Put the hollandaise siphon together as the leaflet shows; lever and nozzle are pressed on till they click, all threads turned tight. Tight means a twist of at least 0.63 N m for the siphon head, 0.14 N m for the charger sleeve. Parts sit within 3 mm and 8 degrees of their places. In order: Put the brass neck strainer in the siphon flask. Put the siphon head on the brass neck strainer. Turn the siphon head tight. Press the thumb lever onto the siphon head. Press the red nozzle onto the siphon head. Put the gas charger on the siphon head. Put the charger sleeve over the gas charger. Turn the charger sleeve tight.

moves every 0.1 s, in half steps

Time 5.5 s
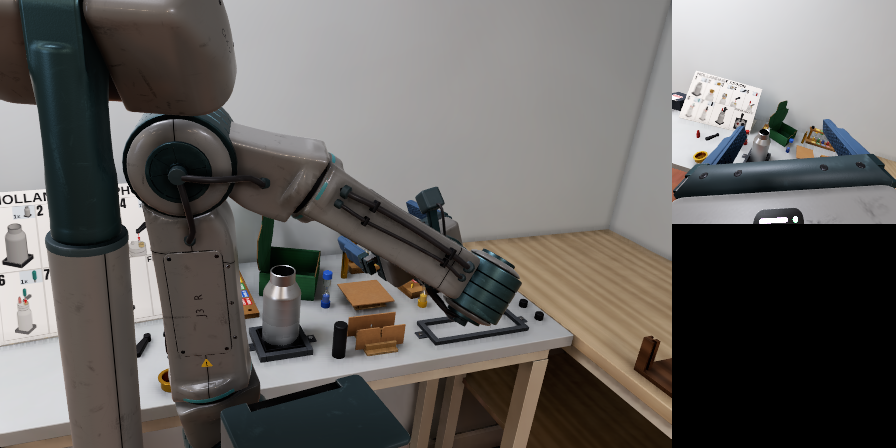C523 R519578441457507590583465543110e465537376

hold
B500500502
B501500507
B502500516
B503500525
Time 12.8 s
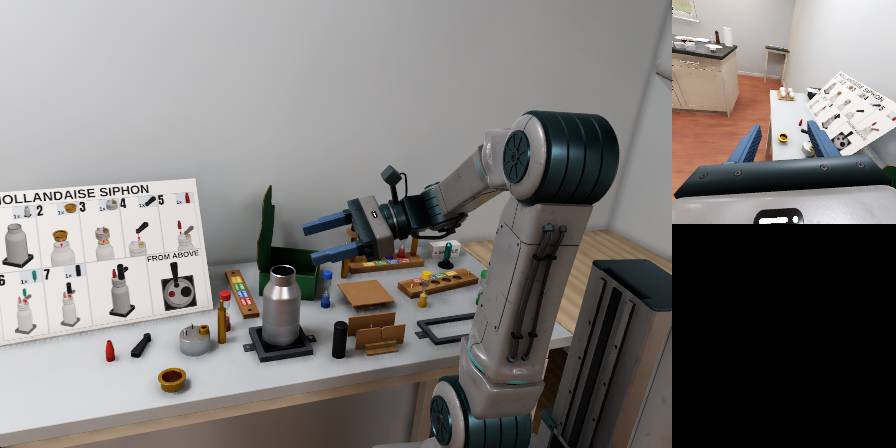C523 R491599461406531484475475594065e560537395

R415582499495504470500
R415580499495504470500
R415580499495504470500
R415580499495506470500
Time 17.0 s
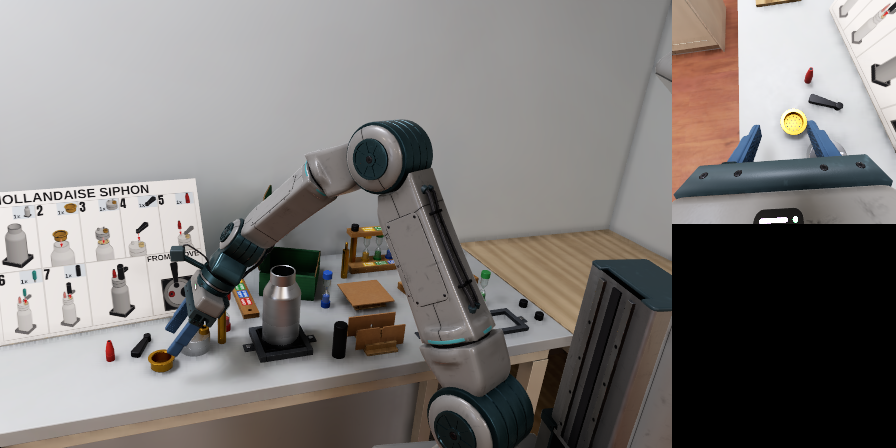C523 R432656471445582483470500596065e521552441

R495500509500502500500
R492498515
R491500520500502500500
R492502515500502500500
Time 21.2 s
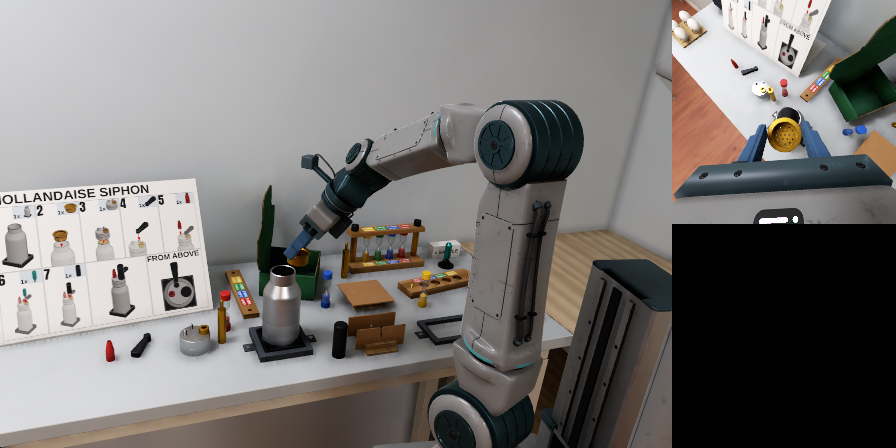C523 R487616495447582521537500593049e556537409

R519518507500508500500
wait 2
R500500500
hold
R498500500
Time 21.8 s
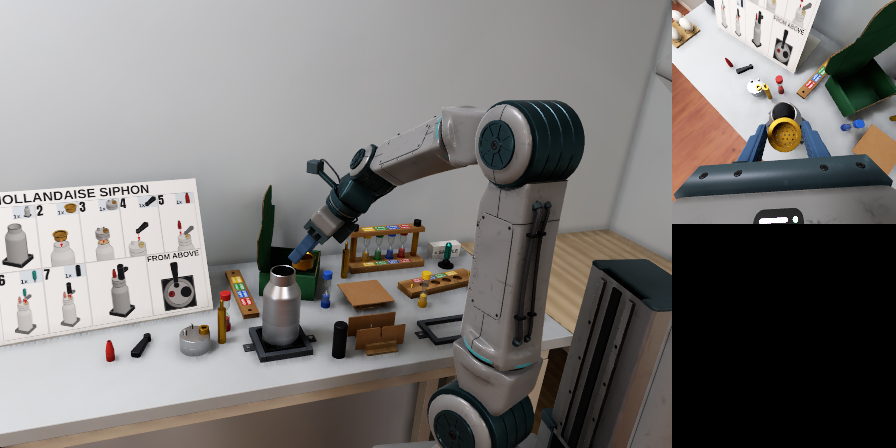C523 R489618495447582522539500592049e556537409

R488502504
R475504510
R460508518
R455510521
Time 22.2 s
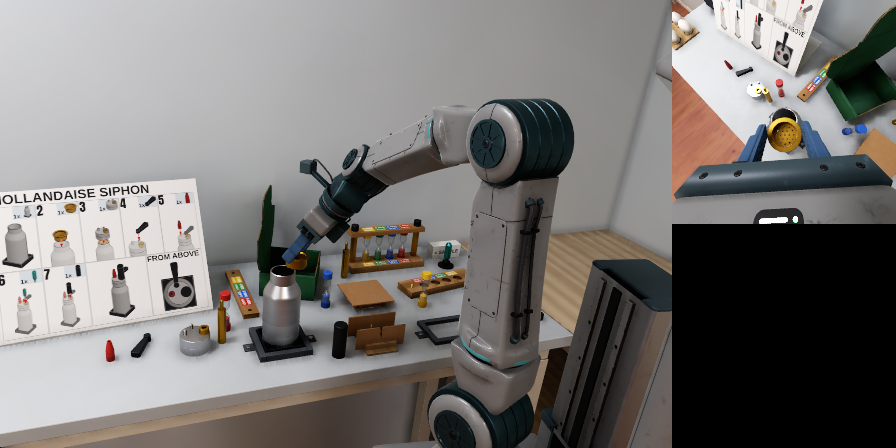C523 R484619497448582522539500592049e554537412

R464518516
R479526507
R492530501
R498528500
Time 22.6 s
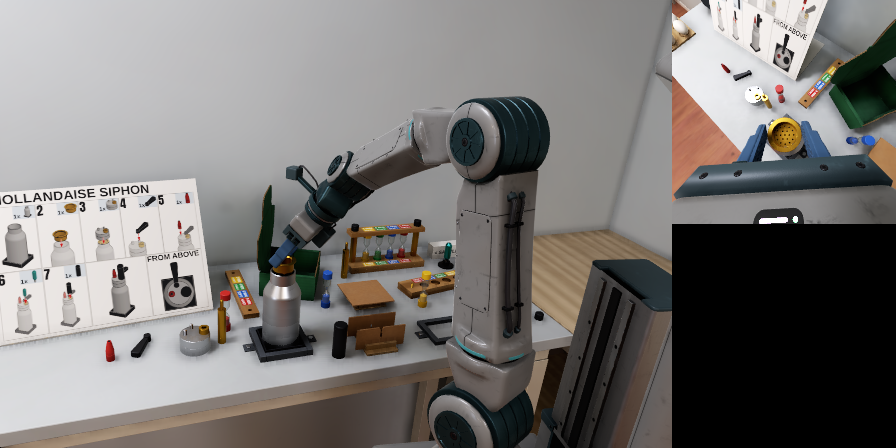C523 R479623499448582522539500592049e549538416

R500524502
R502522500
R500514500
R500506500500500498515
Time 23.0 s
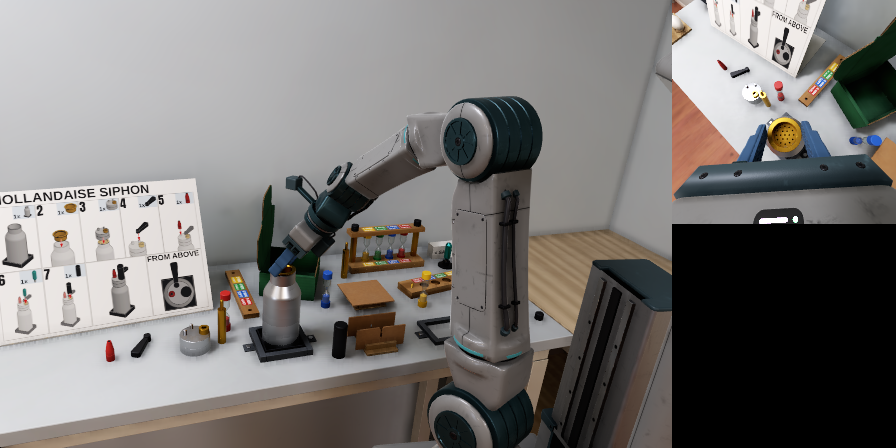C523 R479628499447582522539500592049e548538418

hold
hold
hold
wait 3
R500484500502496500500
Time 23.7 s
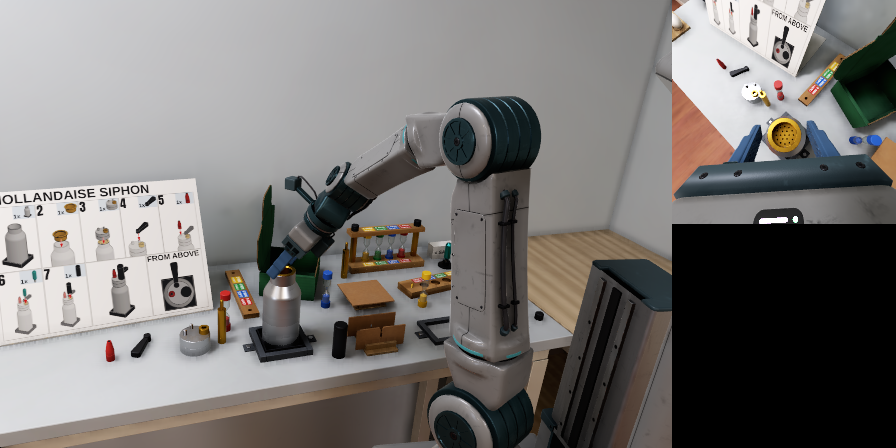C523 R479628499448583522539500592064e547538418

R500468500506490497514
R500454498518466487500
R495452497531442475500
R479466495539420468500
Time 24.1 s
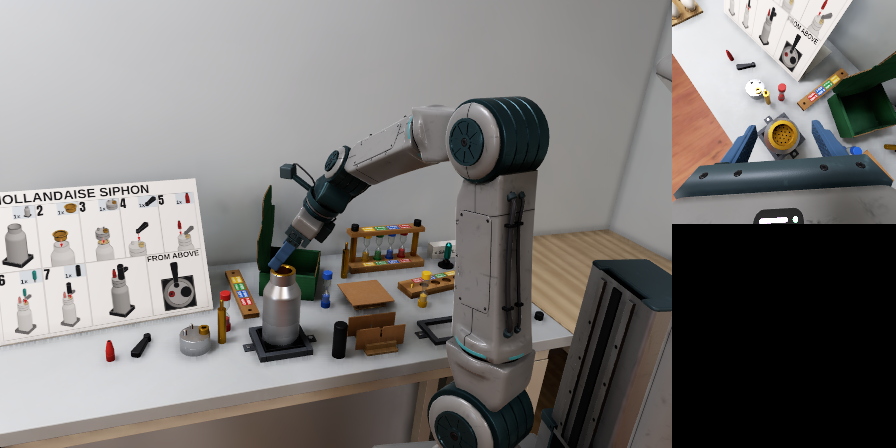C523 R479620499451584521518487597078e549538416

R462488492543408463500
R448512490541402463500
R438524490539402466500
R433532488536400468500
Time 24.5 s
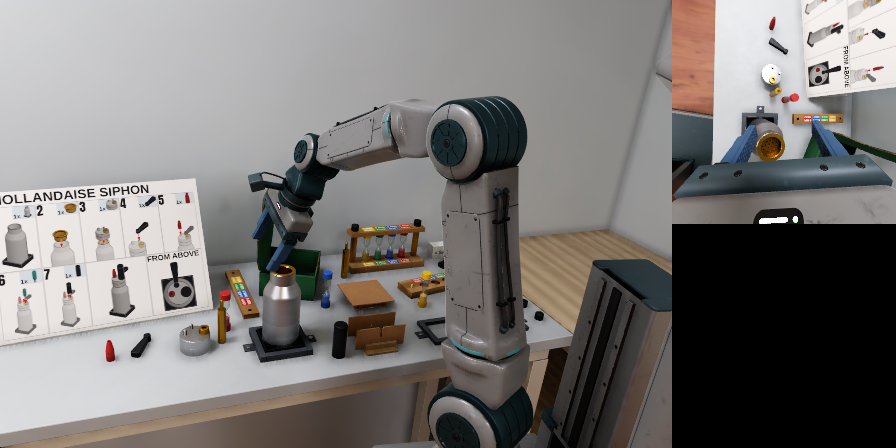C523 R471620497459590517458465584078e542539420

R431534486534398468500e452518542
R431536486532396469500e450520544
R431534486528396469500e448524545
R429536485524394472500
